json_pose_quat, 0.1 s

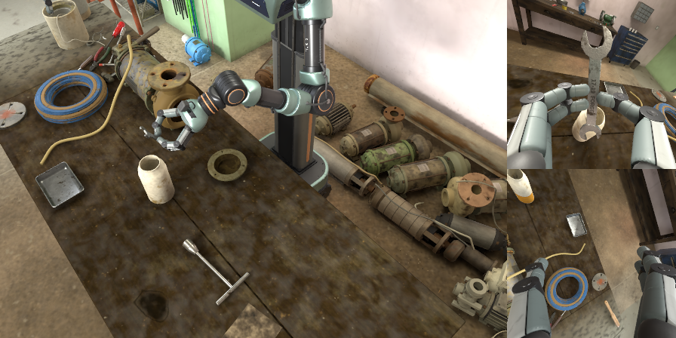R 713 -248 506, 50 30 -81, 86 -30 42, 126, tips 0 -75 146, 12 74 147, -12 74 147. L 628 256 298, 90 -24 -37, -13 -95 29, 9, tips 0 15 130, 12 -11 131, -12 -11 131. Camera 865 1013 1106, -35 -50 -79, -77 63 -5
{"right": {"position": [0.713, -0.248, 0.506], "rotation": [0.042, 0.746, 0.592, 0.303], "gripper": 0.126, "thumb": [0.000, -0.075, 0.146], "index": [0.012, 0.074, 0.147], "middle": [-0.012, 0.074, 0.147]}, "left": {"position": [0.628, 0.256, 0.298], "rotation": [0.158, 0.827, 0.024, 0.540], "gripper": 0.009, "thumb": [0.000, 0.015, 0.130], "index": [0.012, -0.011, 0.131], "middle": [-0.012, -0.011, 0.131]}}

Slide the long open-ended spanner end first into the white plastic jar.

{"right": {"position": [0.712, -0.249, 0.506]}, "left": {"position": [0.647, 0.222, 0.294], "rotation": [0.118, 0.779, -0.031, 0.615], "gripper": 0.000, "thumb": [0.000, 0.008, 0.127], "index": [0.012, -0.005, 0.128], "middle": [-0.012, -0.005, 0.129]}}
